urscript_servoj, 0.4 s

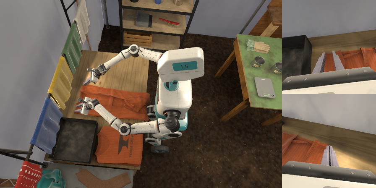R joints 83 25 -109 56 -104 28 38, 757 -179 828, 66 19 -73, 17 -98 -11, 2. L joints 69 8 -68 50 -142 54 44, 763 75 859, 67 -10 -74, -6 -100 8, 30. Torso joints 338. Base. Camera 286 632 2304, -2 -46 -89, -100 -7 6
servoj([1.4551, 0.4375, -1.8962, 0.9786, -1.8069, 0.4913, 0.6692]) # right
rq_move(251) # right
servoj([1.2057, 0.1455, -1.1837, 0.8687, -2.4715, 0.9460, 0.7613]) # left
rq_move(196) # left
set_torso([0.338])
set_base([0.000, 0.000, 0.0000])

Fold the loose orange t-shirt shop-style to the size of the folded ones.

servoj([1.4367, 0.4790, -1.8656, 0.9730, -1.7199, 0.4679, 0.5285]) # right
rq_move(255) # right
